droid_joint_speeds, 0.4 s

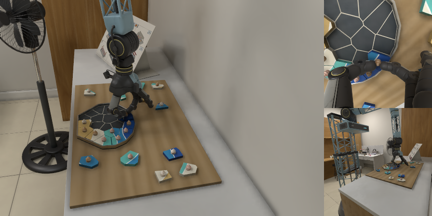R joints -26 73 -10 103 66 10 -74, 611 176 43, 2 0 -100, 85 53 1, 8, tips 0 -16 158, 30 111 168, 0 15 160, -30 111 168. Torso joints 873. Base. Camera 441 -645 615, 30 78 -54, 94 -32 6

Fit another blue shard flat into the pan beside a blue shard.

[0.01, 0.03, 0.01, -0.03, -0.01, -0.01, 0.00, 1.00, 0.000, 0.000, 0.000, 0.000, 0.000, 0.000, 0.000, 0.000, 0.000, 0.000, 0.000, 0.000, 0.000, 0.000, 0.000, 0.000]
